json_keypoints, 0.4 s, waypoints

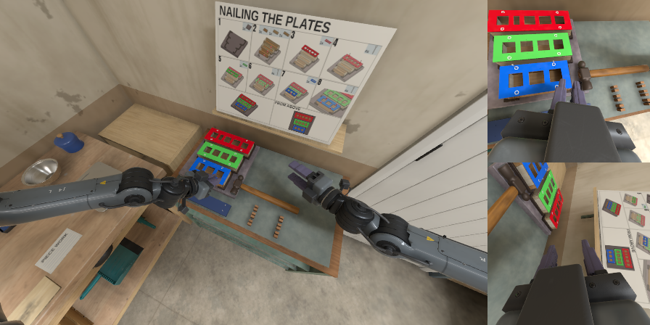R 525 -119 232, 70 67 -26, 19 18 97, 50. L 499 159 145, 60 -40 -70, -56 -83 0, 14. Base. Head 8 58. Camera 228 10 728, 53 7 -85, 14 -99 0
{"right": {"points": [441.5, -198.7, 263.1, 518.8, -125.1, 198.1, 532.1, -112.6, 265.3]}, "left": {"points": [427.2, 206.3, 228.7, 489.2, 144.6, 144.8, 508.2, 173.1, 144.9]}, "base": [0.0, 0.0, 0.000], "head": [0.139, 1.011]}

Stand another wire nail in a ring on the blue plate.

{"right": {"points": [441.6, -198.6, 262.8, 518.9, -125.1, 197.8, 532.2, -112.6, 265.0]}, "left": {"points": [364.6, 170.4, 202.6, 423.2, 106.2, 118.1, 443.3, 133.9, 118.0]}}
